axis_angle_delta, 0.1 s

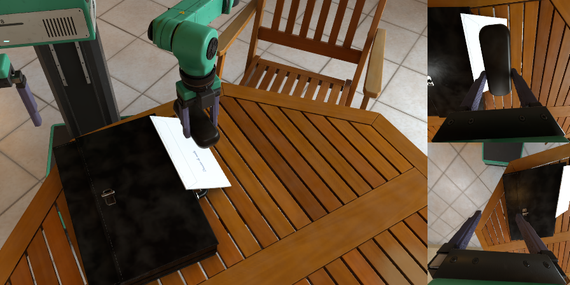R 463 -2 980, 0 0 -100, 0 100 0, 80. L 413 348 847, -1 1 -100, -34 94 1, 55. Camera 1025 280 1556, -62 10 -78, 16 99 0

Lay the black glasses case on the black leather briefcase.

right position: 0.0 0.0 0.0; rotation: 0.91 -0.42 -0.03 0.1
left position: 1.7 -4.9 0.1; rotation: -0.06 -0.21 -0.98 2.0; gripper: 4.7
